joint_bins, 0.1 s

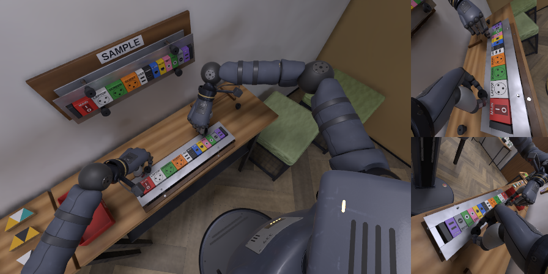R joints 97 28 -102 78 134 -74 -82, 516 -62 65, 1 0 -100, -55 83 -1, 10, tips 16 28 124, 16 61 125, 7 45 63, -10 42 56, -22 42 51. L joints 81 64 -81 114 92 -56 -8, 491 193 65, 1 -1 -100, -55 83 -1, 10, tips 16 -29 124, 15 -62 125, 7 -45 63, -10 -42 56, -22 -42 51. Torso joints 545. Base. Camera 181 132 711, 41 -25 -88, -54 -84 -2

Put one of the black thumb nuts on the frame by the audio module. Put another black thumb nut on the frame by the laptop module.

134 136 120 143 121 154 162 0 128 128 128 128 128 128 128 128 128 128 128 128 128 128 128 128 121 128 114 151 114 83 0 128 128 128 128 128 128 128 128 128 128 128 128 128 128 128 128 128 128 128
